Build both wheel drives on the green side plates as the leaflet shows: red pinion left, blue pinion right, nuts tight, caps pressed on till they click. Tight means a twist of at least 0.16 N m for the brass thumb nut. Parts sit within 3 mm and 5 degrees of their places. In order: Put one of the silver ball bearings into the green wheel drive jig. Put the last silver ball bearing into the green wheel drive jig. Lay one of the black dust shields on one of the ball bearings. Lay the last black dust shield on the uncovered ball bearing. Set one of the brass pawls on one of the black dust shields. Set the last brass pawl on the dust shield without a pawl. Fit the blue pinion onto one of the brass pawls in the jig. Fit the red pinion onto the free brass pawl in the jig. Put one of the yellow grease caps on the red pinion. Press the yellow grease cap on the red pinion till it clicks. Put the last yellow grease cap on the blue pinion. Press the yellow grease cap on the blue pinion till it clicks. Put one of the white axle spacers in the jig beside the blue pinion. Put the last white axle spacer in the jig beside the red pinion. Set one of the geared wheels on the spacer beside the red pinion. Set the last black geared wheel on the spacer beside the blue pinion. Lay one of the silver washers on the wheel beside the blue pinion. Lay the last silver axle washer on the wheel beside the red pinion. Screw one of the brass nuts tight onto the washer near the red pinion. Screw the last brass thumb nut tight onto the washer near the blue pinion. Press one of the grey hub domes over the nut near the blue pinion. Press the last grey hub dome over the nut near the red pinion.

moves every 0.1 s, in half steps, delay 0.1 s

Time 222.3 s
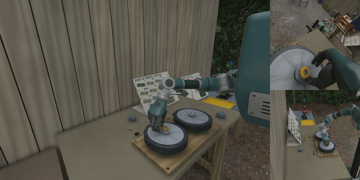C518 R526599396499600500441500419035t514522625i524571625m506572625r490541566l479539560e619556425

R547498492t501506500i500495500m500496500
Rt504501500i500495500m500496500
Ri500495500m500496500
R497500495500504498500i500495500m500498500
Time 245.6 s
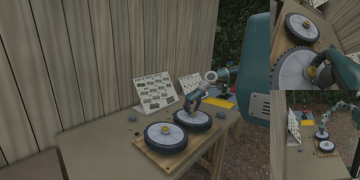C518 R580599435499600500401499485029t506524624i525566625m506570626r491540559l479540553e675525411

R516456504500494500500t507485500i499520499m500516499r499501505
R537446513500492500500t505485501i499517500m500515500r499500504l501499503
R563450525500492500500t503489500r499501503l500500502
R584466534500490500500t502494500r500500502
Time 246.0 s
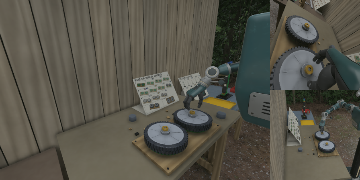C518 R585591437499600501402500481067t513507624i524588625m507588625r490540563l479538557e678513409

R596486539498490500500r500500502l500500501
R600502540498490500500
R599514542500492500500l500501501
R598522540500490500500r500500501
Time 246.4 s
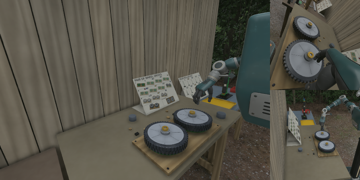C518 R604589445499600499403499475073t515503624i523590625m507591626r490540565l479538558e681502406

R598530540500490498500l500501501
R596536539500490498500
R592544539502490498500
R588550536500490500500
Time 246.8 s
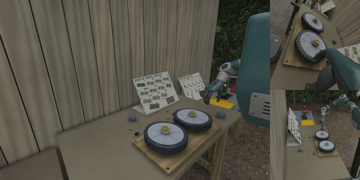C518 R621594453498600499405498469073t515503624i523590625m507591626r490540566l478539559e681503406

R583558531500490500500
R573564528500492498500
R554562519500492498500
R531550510500494498500
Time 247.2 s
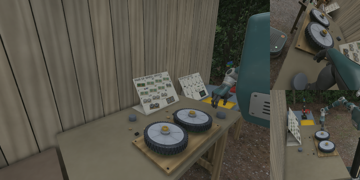C518 R637605460498600499407498463073t515503624i523590625m507591626r490540566l478539560e679512408

R512532502502494498500
R502514498
hold
hold
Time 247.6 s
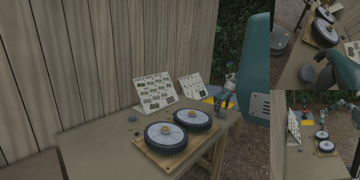C518 R641613462498600500409498460073t515503624i523590625m507591626r490540566l478539560e677520409

hold
hold
R501516496t500504500i500497500m500497499
R503534496t500506500i500495500m500495499
R503542494t500506500i500495500m500495500
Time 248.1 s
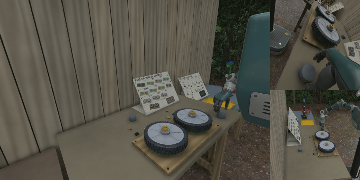C518 R642616462498600500408499460067t515506624i523588625m507588625r490540566l478539560e677522410

R503534496t500506500i500495500m500495500
R501522496500500500500t500505500i500495500m500495500
Rt500505500i500495500m500495500
Rt500504500i500495500m500495500
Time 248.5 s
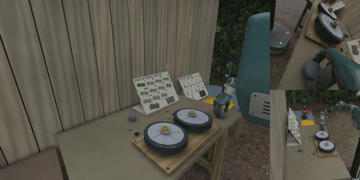C518 R642622462498600500408498460055t515512624i523582625m507582625r490540566l478539560e675526410

Rt500504500i500495500m500495500
Rt500499500i501500500m500495500
Rt500504500i500499500m500499500
Rt501512499i500496499m500497499r500500497l501500498
Rt501519497i499492499m500494498
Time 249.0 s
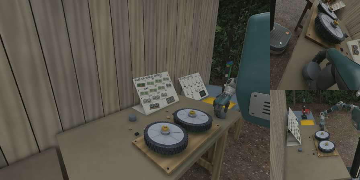C518 R642622462498600500408498460052t515512624i524580625m507579625r490540566l478539559e675526410

Rt501518498m499493498r500500497l501500497
Rt501518497i499490499m499491498r500500497l501500497
R499482496r500500497
R495462495r500500497l500500498
